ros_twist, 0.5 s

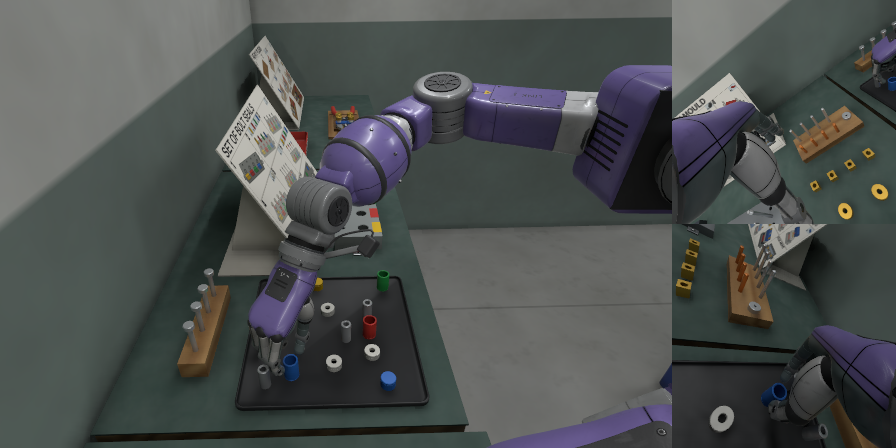R 598 -61 45, 0 0 -100, 56 83 0, 15, tips 15 25 124, 15 69 125, 6 43 75, -10 40 67. L 430 238 233, 0 0 -100, -100 0 0, 96, tips 15 12 123, 21 -106 124, 4 -106 125, -13 -107 122. Base. Camera 528 326 516, 0 -84 -54, -100 1 -1

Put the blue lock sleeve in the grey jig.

right_twist: {linear: {x: 0.001, y: 0.000, z: -0.010}, angular: {x: 0.00, y: 0.00, z: 0.00}}
right_gripper: {position: 0.006}
right_thumb: {thumb_x: -0.002, thumb_y: 0.010, thumb_z: 0.000}
right_index: {index_x: 0.001, index_y: -0.016, index_z: 0.000}
right_middle: {middle_x: 0.000, middle_y: 0.000, middle_z: 0.000}
right_ring: {ring_x: 0.000, ring_y: 0.000, ring_z: 0.000}
left_twist: {linear: {x: 0.000, y: 0.000, z: 0.000}, angular: {x: 0.00, y: 0.00, z: 0.00}}
left_gripper: {position: 0.096}
left_thumb: {thumb_x: 0.000, thumb_y: 0.000, thumb_z: 0.000}
left_index: {index_x: 0.000, index_y: 0.000, index_z: 0.000}
left_middle: {middle_x: 0.000, middle_y: 0.000, middle_z: 0.000}
left_ring: {ring_x: 0.000, ring_y: 0.000, ring_z: 0.000}
cmd_vel: {linear: {x: 0.000, y: 0.000}, angular: {z: 0.000}}
